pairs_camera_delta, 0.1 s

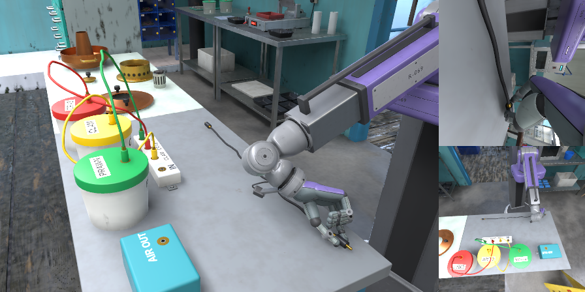R 245 190 726, 33 90 -28, 90 -20 39, 0, tips 14 38 122, 18 63 123, 6 36 85, -9 31 77, -18 32 68. Base. Camera 521, 0 -88 -47

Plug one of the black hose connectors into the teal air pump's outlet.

position x=+0 y=+2 z=+2 rotation rx=+0.3 ry=-0.1 rz=+0.3 grip=+1 thumb thumb_x=+6 thumb_y=+31 thumb_z=-18 index index_x=+5 index_y=-34 index_z=-15 middle middle_x=+0 middle_y=-2 middle_z=-4 ring ring_x=+0 ring_y=-1 ring_z=-4 little little_x=+2 little_y=-1 little_z=-4 | base forward=+0 left=+0 turn_left=+0.0
